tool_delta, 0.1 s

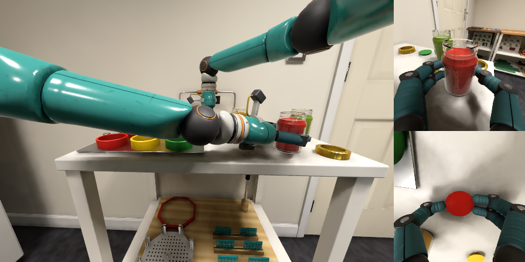R 44 125 527, -1 100 0, -16 0 99, 45, tips 0 -32 132, 12 30 131, -12 30 131. L 222 86 308, 93 16 33, 34 1 -94, 54, tips 0 35 145, 12 -36 147, -12 -35 147. Base. Camera 927, 0 25 97, 100 0 0

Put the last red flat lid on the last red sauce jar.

R500501502500500500484t500505496i500496498m500496498 L500500500500500500485t500492499i500508499m500509499 B500500500
